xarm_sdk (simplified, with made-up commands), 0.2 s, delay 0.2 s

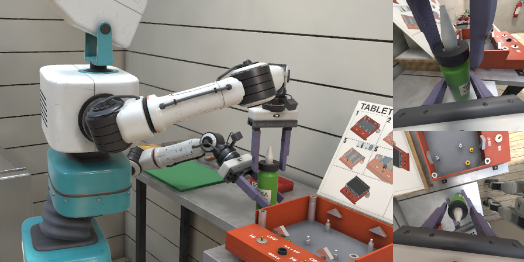R 528 -101 157, 0 1 -100, -99 15 0, 72. L 539 -116 57, 41 -76 -50, -88 -48 0, 65. Base. Camera -167 -1221 572, 38 90 -24, 92 -38 4
right.set_servo_cartesian([527.8, -100.7, 157.1, 179.7, 0.3, -98.7])
right.set_gripper_position(478)
left.set_servo_cartesian([539.1, -116.0, 56.6, 179.7, -60.1, -61.3])
left.set_gripper_position(431)
base.move(0.0, 0.0, 0.0)

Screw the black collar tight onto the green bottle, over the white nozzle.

right.set_servo_cartesian([527.8, -100.4, 159.8, 179.7, 0.1, -99.5])
right.set_gripper_position(566)
left.set_servo_cartesian([537.9, -115.0, 57.5, 179.6, -60.0, -60.4])
left.set_gripper_position(597)
